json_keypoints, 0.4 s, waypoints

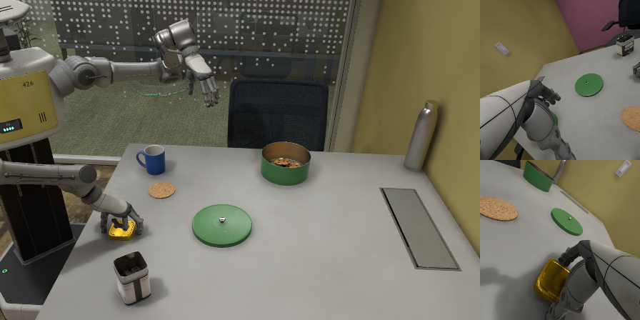R 554 96 18, 1 1 -100, 70 71 2, 96, tips 10 -5 134, 26 107 136, 7 107 135, -10 44 71. L 440 510 321, 0 0 -100, -100 0 0, 104, tips 9 10 133, 25 -112 135, 7 -113 135, -11 -113 131. Camera 1502 -314 906, -60 59 -53, 69 73 3
{"right": {"points": [553.1, 93.8, 137.6, 513.5, 54.3, 16.8, 594.4, 136.8, 18.5], "thumb": [9.6, -4.7, 133.8], "index": [25.6, 107.5, 135.6], "middle": [6.5, 106.8, 135.3], "ring": [-10.5, 43.5, 71.3]}, "left": {"points": [440.5, 510.1, 441.1, 378.4, 510.0, 321.2, 502.1, 509.9, 320.9], "thumb": [8.8, 9.9, 133.1], "index": [24.9, -112.5, 134.8], "middle": [6.5, -112.6, 135.3], "ring": [-11.3, -113.3, 131.3]}}

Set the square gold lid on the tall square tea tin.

{"right": {"points": [552.7, 93.8, 135.3, 515.4, 56.2, 14.1, 593.4, 135.7, 16.6], "thumb": [10.0, -1.7, 133.8], "index": [25.6, 105.0, 135.6], "middle": [6.5, 103.3, 135.3], "ring": [-10.4, 43.5, 71.4]}, "left": {"points": [440.3, 510.1, 440.9, 378.3, 510.0, 321.0, 502.0, 509.9, 320.9]}}
